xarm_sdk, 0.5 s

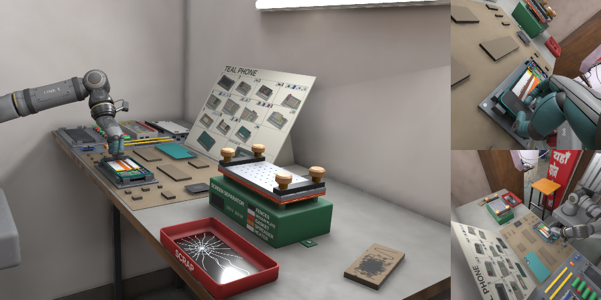R 440 97 23, 0 0 -100, 0 -100 0, 7, tips 14 24 91, 15 50 92, 6 36 62. Base. Camera 98 -946 353, 53 80 -26, 84 -54 4
arm.set_servo_cartesian([440.2, 97.0, 23.0, -180.0, 0.1, -0.2])
arm.set_gripper_position(70)
arm.move_thumb(14.4, 24.2, 90.6)
arm.move_index(15.0, 50.5, 91.8)
arm.move_middle(5.5, 36.3, 62.2)
base.move(0.0, 0.0, 0.0)

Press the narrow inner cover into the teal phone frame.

arm.set_servo_cartesian([440.3, 96.4, 8.6, -180.1, -0.2, -0.2])
arm.set_gripper_position(1)
arm.move_thumb(14.4, 29.8, 90.6)
arm.move_index(15.9, 43.2, 91.7)
arm.move_middle(5.5, 36.4, 61.6)
base.move(0.0, -0.1, 0.0)
